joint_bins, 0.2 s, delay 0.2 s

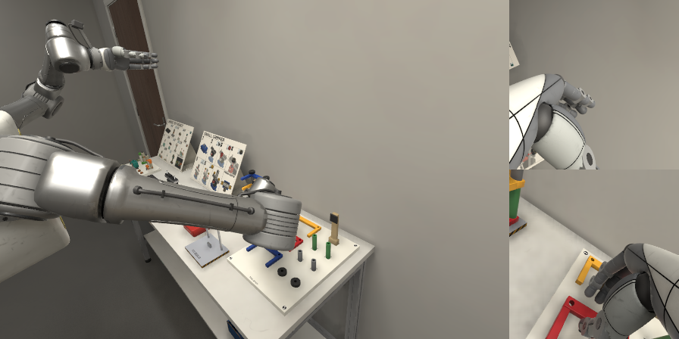R joints 49 49 -78 88 24 -54 91, 711 -274 62, 1 5 -100, 96 -27 -1, 28, tips 15 29 134, 25 73 136, 6 73 135, -11 43 71. L joints 72 66 -20 131 -133 85 -31, 582 132 694, 66 -75 -11, -74 -67 12, 104, tips 9 10 133, 25 -112 135, 6 -113 135, -11 -113 131. Torso joints 898. Base. Camera 8 -705 684, 72 55 -42, 57 -81 -9

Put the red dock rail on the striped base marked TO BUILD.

128 125 124 120 126 134 130 69 128 128 128 128 128 128 128 128 128 128 128 128 128 128 128 128 128 128 128 255 128 128 128 128 128 128 128 128 128 128 128 128 128 128 128 128
